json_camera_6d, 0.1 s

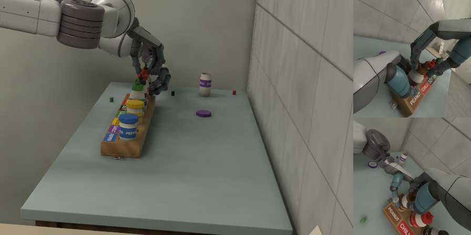R -115 -177 1948, -8 95 30, 93 -3 37, 26, tips 21 35 153, 33 82 154, 9 82 153. L -116 -114 1971, -51 64 -58, -84 -21 50, 41, tips 21 -27 153, 33 -88 155, 9 -90 155. Base. Camera 554, 7 -95 -29
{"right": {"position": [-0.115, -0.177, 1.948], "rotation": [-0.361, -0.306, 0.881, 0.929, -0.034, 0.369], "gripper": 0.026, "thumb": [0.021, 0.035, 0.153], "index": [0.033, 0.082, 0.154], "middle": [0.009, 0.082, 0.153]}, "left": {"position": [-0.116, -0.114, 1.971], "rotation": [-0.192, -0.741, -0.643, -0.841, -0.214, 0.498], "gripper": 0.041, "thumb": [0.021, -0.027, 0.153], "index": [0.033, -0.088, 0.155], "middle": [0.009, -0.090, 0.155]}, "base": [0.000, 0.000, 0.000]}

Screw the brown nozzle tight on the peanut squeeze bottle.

{"right": {"position": [-0.114, -0.176, 1.948], "rotation": [0.074, -0.286, 0.955, 0.994, 0.095, -0.048], "gripper": 0.011, "thumb": [0.023, 0.058, 0.146], "index": [0.032, 0.071, 0.151], "middle": [0.008, 0.071, 0.150]}, "left": {"position": [-0.117, -0.113, 1.971], "rotation": [-0.193, -0.741, -0.643, -0.841, -0.212, 0.497], "gripper": 0.027, "thumb": [0.023, -0.049, 0.148], "index": [0.033, -0.077, 0.152], "middle": [0.008, -0.078, 0.152]}, "base": [0.000, 0.000, 0.000]}
